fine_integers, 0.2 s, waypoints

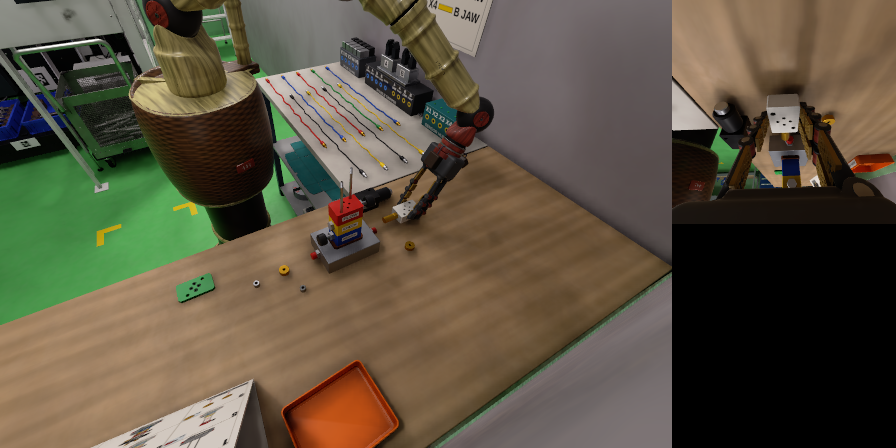R 642 256 50, -14 -48 -87, 96 -28 0, 45. Base. Camera 937 -314 650, -48 46 -74, 69 72 0
64233,25559,4975,22139,16624,-5885,4520,0,0,0

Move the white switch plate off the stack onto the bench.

64187,25659,2967,22165,16601,-5783,6138,0,2,1
